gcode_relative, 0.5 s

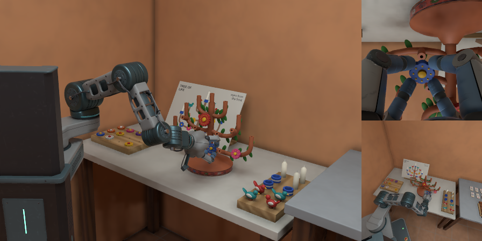R 184 -602 134, 69 -59 -42, 69 34 64, 35, tips 0 -27 157, 28 0 157, 0 27 157, -26 0 157. Base. Camera -1284 -445 712, 95 -2 -30, -2 -100 2

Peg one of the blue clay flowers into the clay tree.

G91 G1 X19.5 Y-17.7 Z-11.8 A-0.5 B-0.1 C0.1 S20.2
